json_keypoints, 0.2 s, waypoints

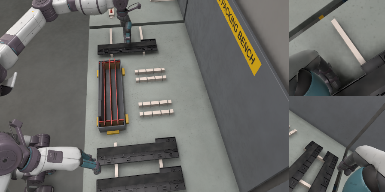R 559 -332 300, 0 0 -100, 100 0 0, 119, tips 21 -14 152, 30 130 154, 6 130 155. L 780 529 53, 0 -68 -73, 0 -73 68, 38, tips 21 -29 153, 30 -87 155, 6 -88 154. Base. Camera 759 -589 1048, 6 57 -82, 99 -11 0
{"right": {"points": [559.5, -332.0, 420.2, 490.0, -332.0, 300.2, 629.0, -332.0, 300.2], "thumb": [21.3, -13.6, 151.9], "index": [29.9, 129.6, 153.6], "middle": [5.7, 130.3, 154.5]}, "left": {"points": [780.0, 611.5, 140.3, 779.5, 508.2, 72.7, 779.7, 550.7, 32.8], "thumb": [21.1, -28.7, 153.1], "index": [29.8, -87.2, 154.8], "middle": [5.8, -87.7, 154.2]}, "base": [0.0, 0.0, 0.000]}

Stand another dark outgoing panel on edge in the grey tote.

{"right": {"points": [558.9, -331.2, 420.9, 489.4, -331.2, 300.9, 628.4, -331.3, 300.9], "thumb": [21.2, -13.5, 151.9]}, "left": {"points": [779.2, 602.2, 127.5, 779.2, 499.6, 58.8, 778.9, 542.3, 19.5], "thumb": [21.3, -29.4, 153.1]}, "base": [0.0, 0.1, 0.000]}
